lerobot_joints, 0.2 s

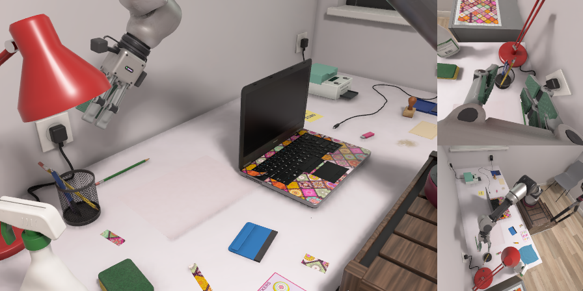R joints -26 43 71 42 44 113, 927 315 988, 20 61 -76, 93 -36 -4, 57. Camera 251 705 1315, 57 -67 -48, -76 -65 1
{"j1.pos": -26.2, "j2.pos": 42.8, "j3.pos": 70.9, "j4.pos": 41.6, "j5.pos": 43.7, "j6.pos": 113.1, "grip.pos": 51}

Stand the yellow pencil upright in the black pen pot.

{"j1.pos": -27.9, "j2.pos": 40.3, "j3.pos": 70.7, "j4.pos": 29.7, "j5.pos": 46.0, "j6.pos": 124.0, "grip.pos": 75}
